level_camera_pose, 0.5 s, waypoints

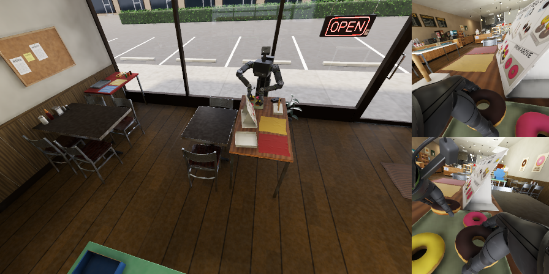R 606 1345 2317, 39 85 -37, -61 -7 -79, 74, tips 12 -4 105, 17 84 106, 3 83 106, -10 79 102, -24 80 90. L 673 1341 2170, -48 85 -23, -34 6 94, 75, tips 12 5 105, 17 -84 106, 4 -81 105, -10 -79 103, -23 -79 90. Base. Camera 1401, -4 67 75, 100 6 0
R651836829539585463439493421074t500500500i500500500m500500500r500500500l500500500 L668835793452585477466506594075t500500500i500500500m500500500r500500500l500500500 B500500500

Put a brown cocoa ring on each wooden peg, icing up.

R644821825534585459431493428059t500509502i500494501m500496500 L666811800447584508523506597060t501491502i501504501m500505500r501501499
